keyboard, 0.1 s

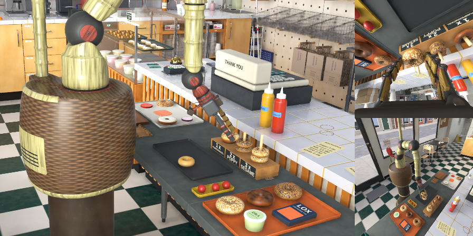R 234 655 1742, 58 81 10, -4 -10 99, 65. Base. Camera 1674, 1 33 95, 100 -4 0

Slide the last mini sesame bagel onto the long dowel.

> d25 r12 w4 i1 q3 x1
